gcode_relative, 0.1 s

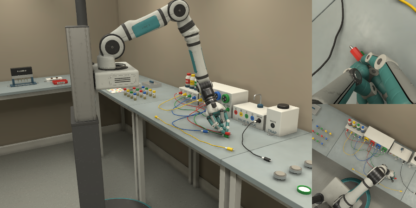R 561 -194 30, 15 -60 -78, -19 76 -62, 19, tips 0 30 95, 7 -5 147, -4 -8 131, 6 -12 113, -10 -1 148. Base. Camera -125 -1477 578, 25 93 -27, 96 -27 -3

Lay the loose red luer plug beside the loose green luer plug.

G91 G1 X-0.5 Y0.0 Z-0.4 A0.0 B0.0 C0.0 S22.9
